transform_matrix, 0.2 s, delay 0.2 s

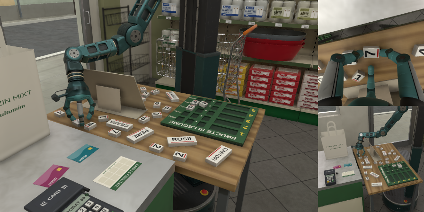R 546 98 20, 1 0 -100, -23 -97 0, 46, tips 0 -30 153, 27 16 153, -29 17 152. Base. Camera 777 1031 500, -49 -76 -42, -84 54 0
matrix: 0.973 -0.232 0.006 0.546 -0.232 -0.973 -0.002 0.098 0.006 0.001 -1.000 0.020; gripper: 0.046; thumb: 0.000 -0.030 0.153; index: 0.027 0.016 0.153; middle: -0.029 0.017 0.152
base: 0.000 0.000 0.000

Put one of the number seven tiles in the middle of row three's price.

matrix: 0.974 -0.228 0.005 0.546 -0.228 -0.974 -0.003 0.099 0.006 0.001 -1.000 0.025; gripper: 0.031; thumb: 0.000 -0.025 0.151; index: 0.022 0.013 0.152
